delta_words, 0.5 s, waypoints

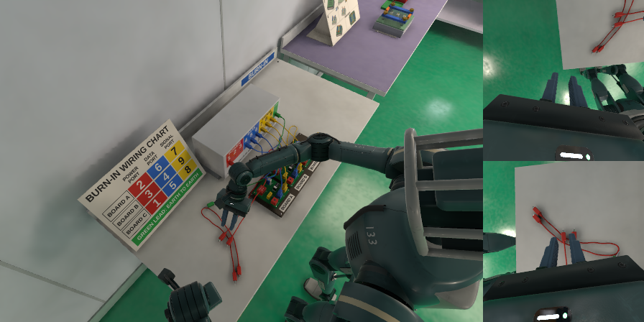R -40 922 367, -20 87 -45, -90 1 43, 22. L -100 762 85, -5 100 7, 82 0 57, 22. Base. Camera 1055, 1 82 57, 100 -1 0

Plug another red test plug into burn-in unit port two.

R left 5 down 66 near 7 tipaway 1 cw 3 tipright 1 L right 0
